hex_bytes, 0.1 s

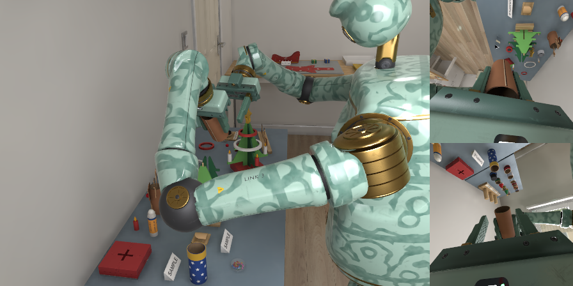R 22 343 958, -35 59 -73, 90 -1 -43, 60. L -11 342 887, 26 81 52, -90 1 43, 45. Base. Camera 1484, -2 40 92, 100 4 0

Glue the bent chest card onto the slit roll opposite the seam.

80080080080080080073E8008008008008008009D380682180D
